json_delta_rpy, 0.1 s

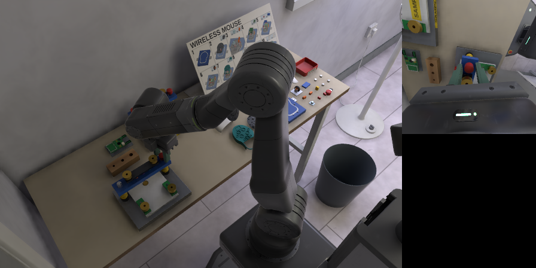R 431 142 115, 0 0 -100, -97 -26 0, 31. Base. Camera -125 396 945, 51 -38 -77, -62 -79 -2

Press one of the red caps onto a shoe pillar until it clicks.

{"arm": {"position": {"x": 0.2, "y": -0.4, "z": 2.8}, "grip": 0.32}}
